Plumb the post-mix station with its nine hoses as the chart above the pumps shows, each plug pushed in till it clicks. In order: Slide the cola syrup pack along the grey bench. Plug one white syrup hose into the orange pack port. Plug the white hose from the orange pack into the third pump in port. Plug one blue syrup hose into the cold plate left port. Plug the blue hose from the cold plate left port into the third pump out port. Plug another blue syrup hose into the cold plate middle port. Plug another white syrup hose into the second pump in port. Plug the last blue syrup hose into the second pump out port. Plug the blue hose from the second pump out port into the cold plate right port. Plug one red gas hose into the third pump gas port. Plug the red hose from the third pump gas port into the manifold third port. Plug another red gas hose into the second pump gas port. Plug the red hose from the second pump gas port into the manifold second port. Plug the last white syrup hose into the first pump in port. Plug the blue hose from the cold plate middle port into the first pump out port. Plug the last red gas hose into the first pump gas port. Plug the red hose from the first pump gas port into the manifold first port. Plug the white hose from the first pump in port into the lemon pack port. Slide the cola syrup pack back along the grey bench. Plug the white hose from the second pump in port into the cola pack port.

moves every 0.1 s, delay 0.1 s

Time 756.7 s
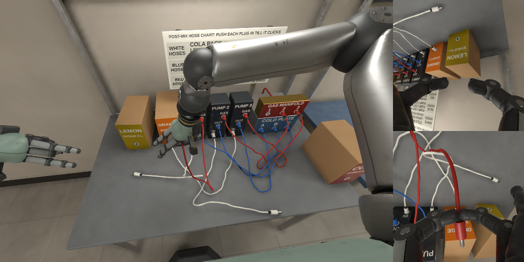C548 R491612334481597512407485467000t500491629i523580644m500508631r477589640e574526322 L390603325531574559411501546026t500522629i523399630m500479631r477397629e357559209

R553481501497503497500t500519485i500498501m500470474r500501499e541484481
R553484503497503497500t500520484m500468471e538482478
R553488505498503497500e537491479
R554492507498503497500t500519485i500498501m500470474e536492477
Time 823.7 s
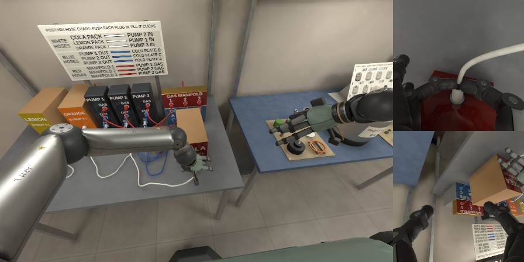C548 R582602350455574550426500433076t500452645i523603629m500546647r477602629e644557247 L499674344516595529403521485002t500511628i523423645m500491630r477423645e420578307

L499498500
L499498502
hold
hold
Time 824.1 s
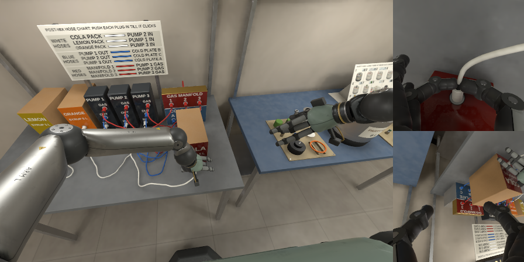C548 R582602350455574550426500433076t500452645i523603629m500546647r477602629e645558247 L499674343516595529403521485001t500511628i523423645m500492630r477423645e420578306

hold
L500498501i500499500r500499500
Lt500487490i500493497m500522482r500493497
L501499501t500500497i500485492m500504494r500482491
Lt500510501i500477485m500490499r500482489
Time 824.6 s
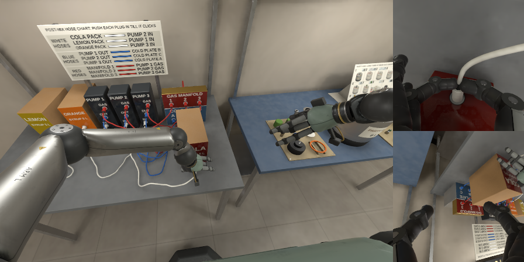C548 R582602350455574550426500433076t500452645i523603629m500546647r477602629e645558247 L499674343516595529403521485002t500511628i523419644m500492630r477419643e421578306

L500498500t500512502m500487500r500485490
L500497498t500512503i500489491m500486502r500494495
L498493493t500508501m500493502r500494495
L498488488t500502500i500497497m500498501e498492502
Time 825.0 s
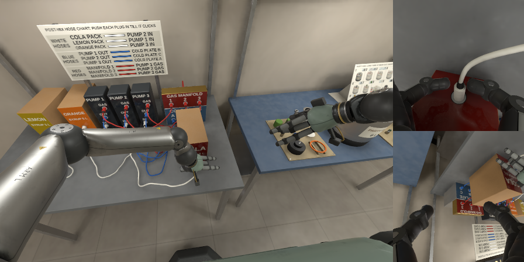C548 R582603350455574550426500433076t500452645i523603629m500546647r477602629e645558246 L500674343516594529403521485025t500522630i523400631m500479630r477403634e421578306

L497483485m500501500
L497481483r500496496
L498483485t500499500
L499487489r500496496
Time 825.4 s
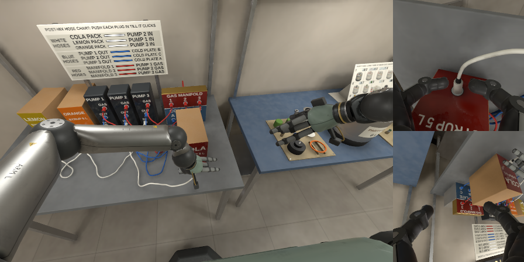C548 R582602350455574550426500433076t500452645i523603629m500546647r477602629e645558246 L499667337516594529403521485026t500523629i523400632m500479631r477401632e418574307

L499493494r500496496
Lr500496496
hold
hold
L495489492
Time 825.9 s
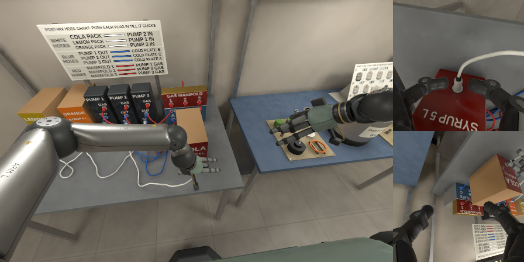C548 R582602350455574550426500433076t500452645i523603629m500546647r477602629e645558246 L499664335516594529403521485026t500522629i523400632m500479631r477402633e417573307

L488477486501502501500r500496496
L474471490502504501500
L462470497502506501500
L453473504502507501500r500493494e456477483
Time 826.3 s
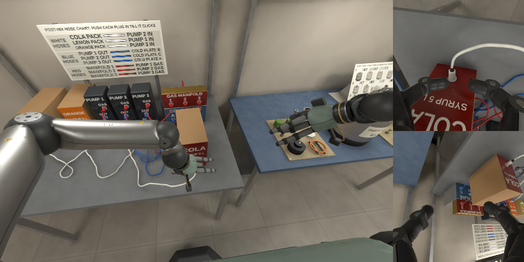C548 R582602350455574550426500433076t500452645i523603629m500546647r477602629e644558246 L491655332516594530403520489026t500522629i523400632m500479631r477402633e411568306

L449476508503508502500
L449478508503509501500r500496496
L449478506504509501500
L448478505504508501500
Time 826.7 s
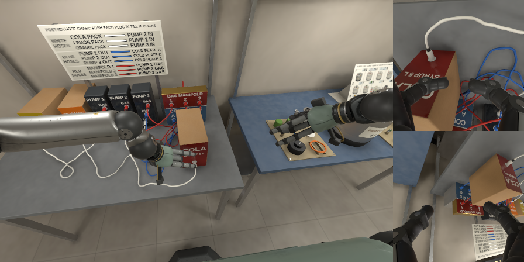C548 R583603350455574550426500433076t500452645i523603629m500546647r477602629e645558246 L470645335518593532402518503026t500522629i523400631m500479631r477398630e391560296

L449479505504508501500r500496497e458487461
L448479505504509501500r500496496e462488458
L449478505504509500500e466488456
L449477504505508500500r500499499
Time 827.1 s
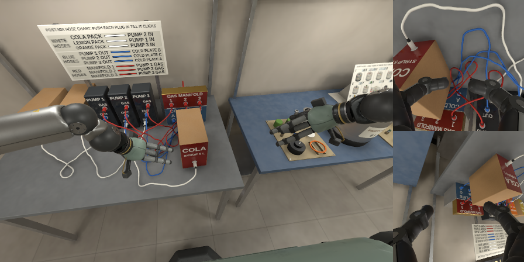C548 R583602350455574550426500433076t500452645i523603629m500546647r477602629e645557246 L448636338521591535403516516026t500522629i523400631m500479631r477398630e372554279

L449477501505507501500
L450477497506507501500
L451475495507507500500
L451474492508507500500
